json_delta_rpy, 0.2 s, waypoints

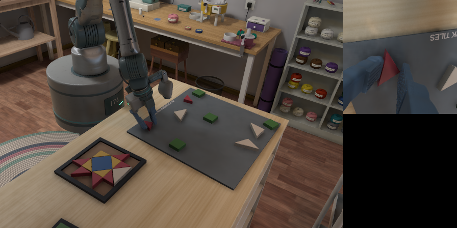R 449 -161 32, 15 25 -96, 50 82 29, 27. Base. Camera 874 -935 676, -34 75 -57, 89 45 6

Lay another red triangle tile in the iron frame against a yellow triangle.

{"arm": {"position": {"x": -0.4, "y": -1.0, "z": 11.5}, "rotation": {"roll": 0.0, "pitch": 0.1, "yaw": 0.0}, "grip": 0.26}}
